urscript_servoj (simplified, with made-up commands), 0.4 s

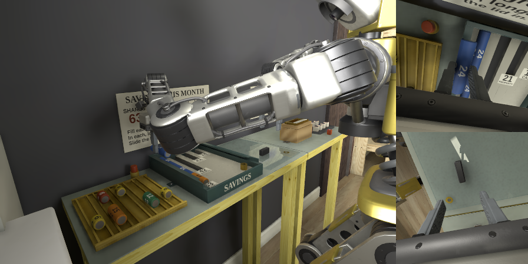R joints 110 41 -109 126 -81 76 -3, 336 -127 914, 0 0 -100, 100 -10 0, 61. L joints 66 40 -53 83 66 -103 26, 531 265 898, 8 -1 -100, -11 -99 0, 24. Torso joints 361. Base. Camera -47 671 1125, 68 -69 -25, -72 -69 -5
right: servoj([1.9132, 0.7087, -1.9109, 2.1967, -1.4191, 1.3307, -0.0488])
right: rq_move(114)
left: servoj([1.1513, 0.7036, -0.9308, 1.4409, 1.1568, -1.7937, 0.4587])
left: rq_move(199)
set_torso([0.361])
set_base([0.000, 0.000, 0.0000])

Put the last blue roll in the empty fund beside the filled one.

right: servoj([1.9122, 0.7079, -1.9115, 2.1978, -1.4206, 1.3296, -0.0468])
left: servoj([1.1488, 0.5282, -0.9745, 1.4187, 1.0976, -1.7890, 0.5916])
left: rq_move(255)
set_base([0.000, 0.000, -0.0001])
